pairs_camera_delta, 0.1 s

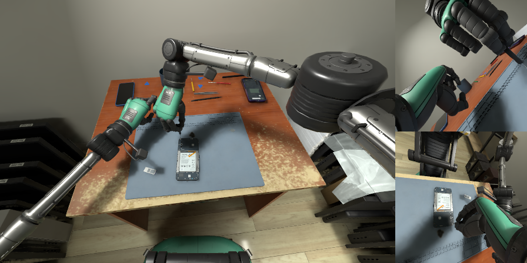R -59 -15 531, 16 52 84, -51 77 -38, 0, tips 16 37 124, 21 50 122, 4 48 119, -9 33 67, -19 34 62. L -159 -81 606, 24 -20 95, -37 89 28, 10, tips 17 -29 107, 18 -65 108, 7 -44 74, -10 -41 65, -21 -40 59. Base. Head 0 44. Camera 1259, 0 -60 -80

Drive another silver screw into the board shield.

R: position x=-1 y=+0 z=+1 thumb thumb_x=+0 thumb_y=+7 thumb_z=-2 index index_x=+0 index_y=-3 index_z=-1 middle middle_x=+0 middle_y=-2 middle_z=-1 ring ring_x=+0 ring_y=-1 ring_z=+1 little little_x=+0 little_y=+0 little_z=+0 | L: position x=+0 y=+1 z=+0 rotation rx=-0.2 ry=+0.0 rz=+0.0 grip=-1 index index_x=+0 index_y=+0 index_z=+0 middle middle_x=+0 middle_y=+0 middle_z=+0 ring ring_x=+0 ring_y=+0 ring_z=+0 little little_x=+0 little_y=+0 little_z=+0 | base forward=+0 left=+0 turn_left=+0.0 | head pan=+0.1 tilt=+0.0
